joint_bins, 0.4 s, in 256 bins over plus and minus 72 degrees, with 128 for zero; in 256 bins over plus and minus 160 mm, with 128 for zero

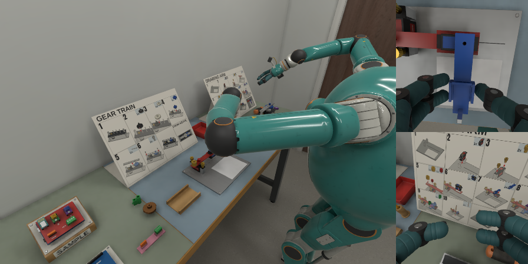R joints 92 98 -78 128 -116 39 -41, 527 -267 236, 72 27 -63, 36 -93 1, 30, tips 0 -24 129, 12 23 131, -12 23 131. L joints 76 69 -62 119 -97 91 -23, 414 229 86, 3 6 -100, 0 -100 -6, 31, tips 0 24 145, 12 -24 147, -12 -24 146. Torso joints 465. Base. Camera 38 826 589, 57 -65 -51, -76 -65 -2

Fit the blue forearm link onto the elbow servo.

128 128 128 128 128 128 128 60 128 128 128 128 128 128 128 128 128 128 128 128 128 128 128 128 77 128 130 128 128 127 128 128 127 128 128 128 128 128
